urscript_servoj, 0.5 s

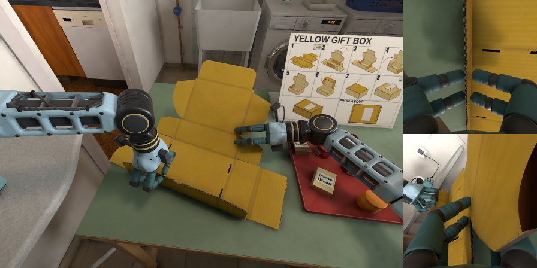R joints 41 49 -49 87 131 -56 57, 525 -100 65, 12 95 -28, 65 -29 -71, 0, tips 19 -4 129, 19 9 131, -19 5 130, -19 -8 131. L joints 104 46 -107 121 97 -79 -127, 384 129 49, -3 -2 -100, 94 -35 -2, 7, tips 19 10 107, 19 -13 106, -19 -13 107, -19 9 106. Torso joints 593. Base. Head 2 47. Camera 133 2 492, 68 3 -73, 4 -100 0
servoj([0.7226, 0.8516, -0.8533, 1.5247, 2.2946, -0.9839, 0.9997]) # right
rq_move(255) # right
set_thumb([0.019, -0.004, 0.129]) # right
set_index([0.019, 0.009, 0.131]) # right
set_middle([-0.019, 0.005, 0.130]) # right
set_ring([-0.019, -0.008, 0.131]) # right
servoj([1.8132, 0.7994, -1.8617, 2.1197, 1.6884, -1.3730, -2.2207]) # left
rq_move(239) # left
set_thumb([0.019, 0.010, 0.107]) # left
set_index([0.019, -0.013, 0.106]) # left
set_middle([-0.019, -0.013, 0.107]) # left
set_ring([-0.019, 0.009, 0.106]) # left
set_torso([0.593])
set_base([0.000, 0.000, 0.0000])
set_head([0.0377, 0.8214])

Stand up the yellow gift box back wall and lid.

servoj([0.5609, 1.0504, -0.8097, 1.9603, 2.0259, -0.6161, 0.6689]) # right
set_thumb([0.019, 0.012, 0.120]) # right
set_index([0.019, -0.022, 0.111]) # right
set_middle([-0.019, -0.022, 0.112]) # right
set_ring([-0.019, 0.022, 0.111]) # right
servoj([1.8136, 0.8074, -1.8967, 2.0867, 1.6464, -1.3607, -2.2578]) # left
rq_move(51) # left
set_thumb([0.019, 0.056, 0.131]) # left
set_index([0.019, -0.059, 0.132]) # left
set_middle([-0.019, -0.062, 0.131]) # left
set_ring([-0.019, 0.056, 0.132]) # left
set_base([0.000, 0.000, -0.0001])
